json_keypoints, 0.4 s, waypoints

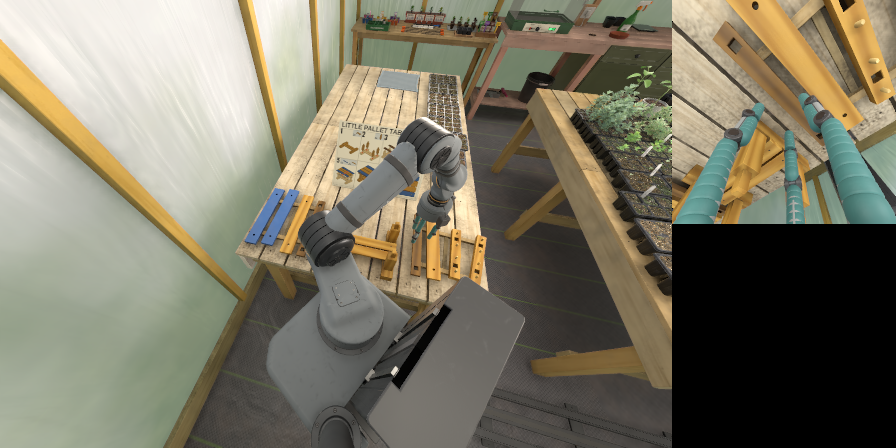R 97 -464 85, -1 1 -100, -87 -50 1, 63. Base. Camera -9 116 832, 41 -42 -81, -72 -70 0
{"arm": {"points": [98.8, -464.8, 205.4, 133.0, -443.5, 85.0, 61.2, -484.5, 85.8]}, "base": [0.0, 0.0, 0.000]}

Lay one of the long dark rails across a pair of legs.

{"arm": {"points": [101.0, -464.8, 153.6, 135.3, -444.8, 33.1, 63.9, -486.4, 34.1]}, "base": [-0.2, -0.1, 0.000]}
